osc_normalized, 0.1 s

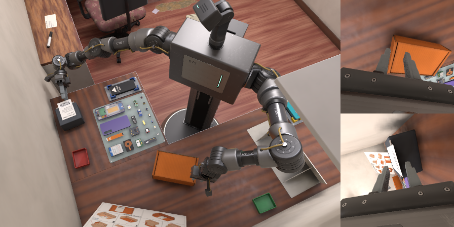R 409 -692 82, 73 61 -31, -24 -20 -95, 36. L 510 165 144, 4 -14 -99, 27 -95 14, 30. Base. Camera 835 136 1352, -42 -18 -89, -44 90 3

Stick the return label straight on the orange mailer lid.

[0.031, 0.021, -0.009, 0.000, 0.000, 0.000, 0.35, 0.000, 0.000, 0.000, 0.000, 0.000, 0.000, 0.45, 0.000, 0.000, 0.000]
